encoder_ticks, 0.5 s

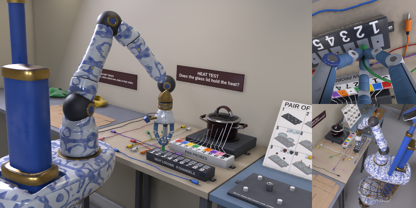R joints -6 25 -43 126 29 39 -92, 373 -185 85, 2 2 -100, 83 55 3, 2, tips 0 -10 147, 8 4 146, -7 4 146. Torso joints 561. Base. Camera -822 -814 590, 84 48 -24, 50 -87 4
1982,2327,1555,3477,2381,2495,1006,2,0,-10,147,8,4,146,-7,4,146,561,0,0,2048

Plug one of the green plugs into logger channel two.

1978,2355,1566,3477,2384,2475,1018,1,0,-10,147,5,5,147,-6,3,148,561,0,0,2048
